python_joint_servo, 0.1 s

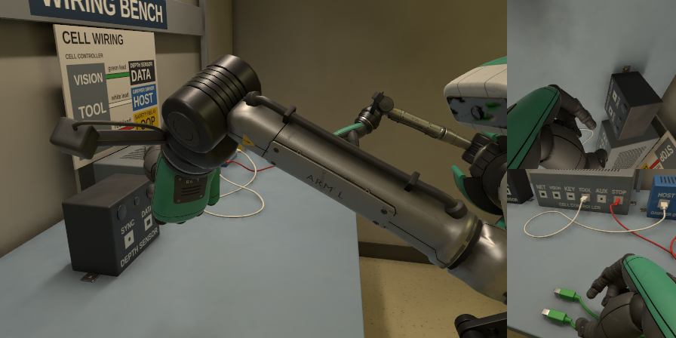R joints 139 110 -96 118 -64 68 -157, 462 -357 60, 0 62 -79, 100 -1 -1, 15, tips 15 26 125, 15 68 125, 7 44 74, -10 40 66, -22 39 60. L joints 141 59 -95 71 128 -72 146, 703 279 216, 65 -76 -5, 5 -2 100, 15, tips 15 -25 124, 15 -69 126, 7 -43 74, -10 -40 66, -22 -39 60. Torso joints 77. Base. Camera 473 700 370, 21 -93 -30, -97 -22 0
right.servo_j([2.434, 1.916, -1.667, 2.059, -1.109, 1.182, -2.748])
right.gripper.move(0.015)
right.move_thumb(0.015, 0.026, 0.125)
right.move_index(0.015, 0.068, 0.125)
right.move_middle(0.007, 0.044, 0.074)
right.move_ring(-0.010, 0.040, 0.066)
right.move_little(-0.022, 0.039, 0.060)
left.servo_j([2.454, 1.027, -1.661, 1.240, 2.230, -1.255, 2.546])
left.gripper.move(0.015)
left.move_thumb(0.015, -0.025, 0.124)
left.move_index(0.015, -0.069, 0.126)
left.move_middle(0.007, -0.043, 0.074)
left.move_ring(-0.010, -0.040, 0.066)
left.move_little(-0.022, -0.039, 0.060)
torso.move(0.077)
base.move(0.000, 0.000, 0.000)

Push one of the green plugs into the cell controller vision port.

right.servo_j([2.426, 1.935, -1.674, 2.078, -1.110, 1.173, -2.756])
right.gripper.move(0.016)
right.move_thumb(0.015, 0.025, 0.125)
right.move_index(0.015, 0.068, 0.126)
right.move_little(-0.021, 0.039, 0.060)
left.servo_j([2.454, 1.026, -1.662, 1.239, 2.230, -1.254, 2.545])
left.gripper.move(0.016)
left.move_middle(0.006, -0.043, 0.074)
